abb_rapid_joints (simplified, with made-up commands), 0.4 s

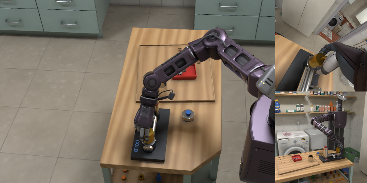R joints 85 50 -110 90 124 -46 -70, 473 -154 106, 0 0 -100, 1 100 0, 50, tips 13 8 104, 20 70 105, 5 71 106, -8 34 55, -18 32 50. Torso joints 763. Base. Camera 118 745 1319, 27 -64 -72, -94 -34 -6
MoveAbsJ [84.7,50.1,-110.2,89.7,124.5,-46.3,-70.3], v10, fine, tool0;
g_MoveTo 50.4;
Set_thumb [12.5,7.6,104.4];
Set_index [20.5,70.2,105.1];
Set_middle [5.0,70.9,105.7];
Set_ring [-8.0,33.9,55.5];
Set_little [-17.7,32.4,50.1];
Set_torso [763.1];
Set_base [0.0,0.0,0.0];

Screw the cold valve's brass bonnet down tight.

MoveAbsJ [84.5,33.6,-111.4,67.4,130.9,-80.6,-118.0], v300, fine, tool0;
g_MoveTo 50.8;
Set_thumb [12.5,7.4,104.4];
Set_index [20.5,71.0,105.0];
Set_middle [5.0,71.6,105.7];
Set_ring [-8.0,34.0,55.6];
Set_little [-17.5,32.4,50.2];
Set_torso [764.5];
Set_base [0.0,-0.1,0.0];
